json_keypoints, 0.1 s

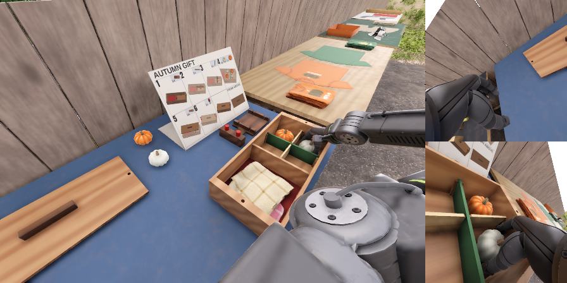R 230 -620 35, 3 -2 -100, 75 -66 3, 67, tips 13 2 105, 20 83 106, 5 80 106, -9 36 47, -18 35 43. L 281 457 192, 0 0 -100, -92 -40 0, 44, tips 13 -11 105, 17 -67 105, 3 -68 105, -11 -68 102, -24 -70 92. Base. Head -40 43. Camera 113 -54 487, 56 -47 -68, -64 -76 0
{"right": {"points": [227.3, -617.3, 154.5, 197.6, -590.8, 33.1, 263.2, -648.4, 35.9], "thumb": [12.8, 1.5, 105.3], "index": [19.9, 82.6, 106.4], "middle": [4.8, 80.4, 105.6], "ring": [-8.9, 35.7, 47.0], "little": [-18.3, 34.9, 42.7]}, "left": {"points": [281.1, 457.1, 312.3, 251.5, 444.7, 192.3, 310.6, 470.1, 192.3], "thumb": [12.7, -10.8, 104.5], "index": [17.5, -67.4, 105.4], "middle": [3.0, -68.1, 105.2], "ring": [-10.7, -68.0, 102.0], "little": [-23.6, -69.9, 92.1]}, "base": [0.0, 0.0, 0.000], "head": [-0.701, 0.749]}

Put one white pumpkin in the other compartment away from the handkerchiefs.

{"right": {"points": [227.5, -617.2, 160.8, 198.2, -591.1, 39.5, 262.9, -648.0, 42.3], "thumb": [12.9, 2.4, 105.5], "index": [19.8, 82.3, 106.6], "middle": [4.8, 80.1, 105.7], "ring": [-8.6, 35.5, 46.8], "little": [-18.0, 34.9, 42.6]}, "left": {"points": [281.3, 457.4, 312.2, 251.6, 444.7, 192.2, 310.9, 470.2, 192.2], "thumb": [12.8, -10.6, 104.5], "index": [17.4, -67.2, 105.4], "middle": [3.0, -67.8, 105.2], "ring": [-10.7, -68.1, 102.0], "little": [-23.5, -69.9, 92.1]}, "base": [-0.1, -0.1, 0.000]}
